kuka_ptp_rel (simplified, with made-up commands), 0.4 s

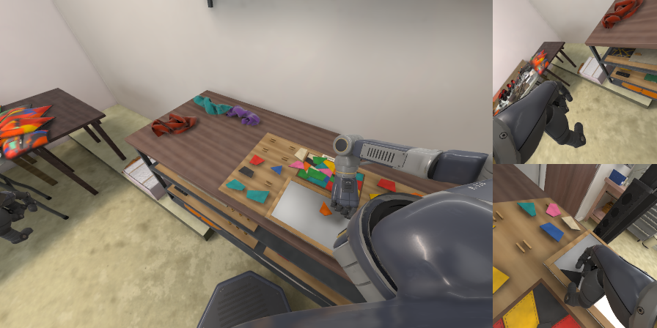R joints 84 91 -116 91 105 -99 -140, 235 -449 860, -10 -17 -98, -84 54 0, 19, tips 17 22 107, 17 69 108, 6 43 72, -10 40 65, -22 39 58. L joints 95 94 -84 109 79 -61 30, 432 420 1011, 0 0 -100, -98 -20 0, 31, tips 15 -15 108, 16 -79 109, 6 -43 74, -10 -40 66, -21 -39 59. Torso joints 559. Base. Camera 105 -26 1416, 61 -22 -76, -34 -94 0

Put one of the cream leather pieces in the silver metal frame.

R: PTP_REL {A1 0.15, A2 0.65, A3 0.68, A4 0.27, A5 0.53, A6 -0.68, A7 0.04}
R: GRIP(21.1)
R: SET_thumb({thumb_x -0.5, thumb_y -1.1, thumb_z -0.3})
R: SET_index({index_x 0.0, index_y 1.9, index_z 0.0})
R: SET_middle({middle_x 0.0, middle_y -0.1, middle_z 1.2})
R: SET_ring({ring_x 0.1, ring_y -0.1, ring_z 0.9})
R: SET_little({little_x 0.2, little_y 0.0, little_z 1.0})
L: GRIP(31.5)
